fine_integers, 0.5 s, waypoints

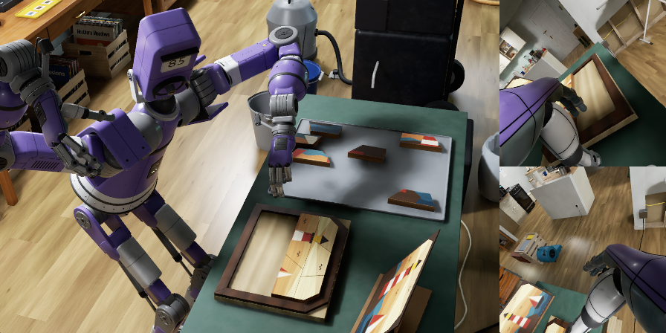R 326 -423 503, 62 53 -57, 40 -85 -35, 96, tips 15 -12 123, 21 106 124, 4 106 125, -13 107 122. L 421 84 81, 20 -12 -97, -32 93 -18, 66, tips 15 -6 124, 24 -87 126, 6 -87 125, -10 -40 66. Base. Camera 1099 -1096 1151, -44 67 -59, 85 52 -4
32604,-42271,50296,-23918,-3193,-10559,9600,1493,-1203,12306,2112,10564,12424,394,10632,12533,-1255,10668,12163,42107,8365,8127,-5135,29151,-2238,6602,1476,-616,12414,2392,-8717,12559,611,-8718,12519,-996,-4043,6573,0,0,0

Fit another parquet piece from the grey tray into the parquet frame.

32619,-42274,50292,-23926,-3190,-10559,9600,1492,-1200,12307,2112,10562,12425,393,10631,12533,-1256,10666,12164,39583,12372,6374,359,31403,-383,6563,1488,-688,12471,2392,-8733,12558,610,-8734,12521,-1002,-4125,6494,-2,11,0
